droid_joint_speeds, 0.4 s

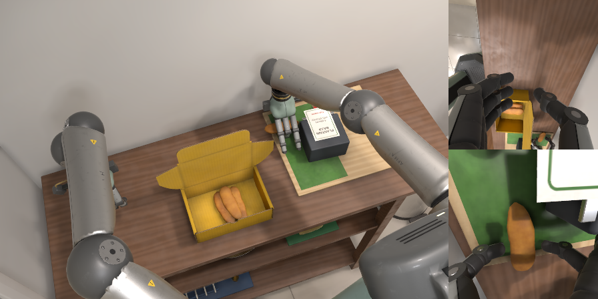R joints 92 6 -140 31 -66 47 -39, 686 -240 19, -11 4 -99, -94 31 12, 50, tips 0 -35 130, 23 102 129, 0 33 132, -23 103 129. L joints 121 26 -134 62 -76 42 -74, 652 313 234, -2 -9 -100, 97 -23 0, 31, tips 0 25 145, 23 -23 146, 0 -23 146, -23 -23 146. Torso joints 713. Base. Camera 70 283 1226, 46 -23 -86, -54 -84 -6

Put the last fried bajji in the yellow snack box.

[-0.04, -0.02, -0.04, -0.05, 0.03, 0.03, 0.01, 0.60, 0.000, 0.000, 0.000, 0.000, 0.000, 0.000, 0.000, 0.000, 0.000, 0.000, 0.000, 0.000, 0.00, -0.01, 0.00, -0.01, 0.00, 0.01, 0.00, 0.76, 0.000, 0.000, 0.000, 0.000, 0.000, 0.000, 0.000, 0.000, 0.000, 0.000, 0.000, 0.000, 0.000, 0.000, 0.000, 0.000]
